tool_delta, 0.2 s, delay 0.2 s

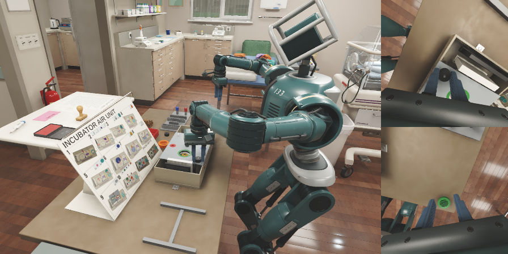R 167 475 1329, 0 100 0, -26 0 96, 39. L 40 539 798, 0 100 0, -100 0 -9, 24. Base. Camera 630, 1 45 89, 100 -2 0

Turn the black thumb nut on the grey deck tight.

R500500500 L499500500500500608476 B500500500
